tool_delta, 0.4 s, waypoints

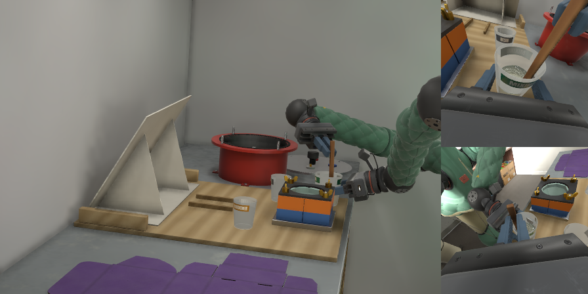R 337 423 2034, 35 37 -86, -93 -1 -37, 11. L 329 525 1994, -89 32 31, 33 0 94, 67. Base. Camera 576, 1 21 98, 100 -7 0

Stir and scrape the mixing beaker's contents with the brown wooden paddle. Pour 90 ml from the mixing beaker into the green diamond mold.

R519513547500500499489 L500500499500500500497 B500500500
